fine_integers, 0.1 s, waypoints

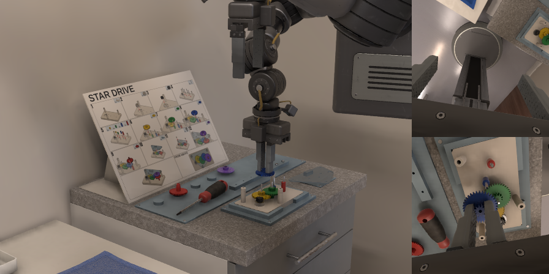R 363 -261 89, 0 0 -100, -96 29 0, 13. L 315 38 394, 0 0 -100, 0 -100 0, 110. Camera -27 1119 593, 35 -89 -29, -93 -37 0
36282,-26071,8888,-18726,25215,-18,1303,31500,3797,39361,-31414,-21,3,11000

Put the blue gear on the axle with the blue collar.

34650,-27356,8288,-18722,25244,-54,2,31462,3794,39397,-31418,-28,1,11000
